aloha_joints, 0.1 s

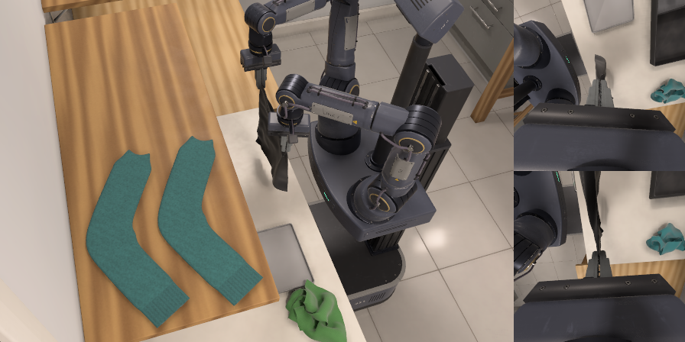R joints -34 -4 -16 97 -13 91 -71, 336 -202 303, 0 14 -99, 100 0 0, 2. L joints -60 15 -20 92 -10 87 112, 336 33 285, -1 0 -100, 94 -34 -1, 3. Torso joints 462. Base. Camera 724 866 1466, -20 -54 -82, -95 30 3
[-1.050, 0.262, -0.350, 1.610, -0.172, 1.517, 1.949, 0.03, -0.601, -0.076, -0.280, 1.693, -0.220, 1.587, -1.241, 0.02, 0.462, 0.000, 0.000, 0.000]

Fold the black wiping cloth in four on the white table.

[-1.048, 0.259, -0.351, 1.615, -0.174, 1.516, 1.948, 0.05, -0.597, -0.079, -0.284, 1.687, -0.222, 1.594, -1.250, 0.00, 0.462, 0.000, 0.000, 0.000]
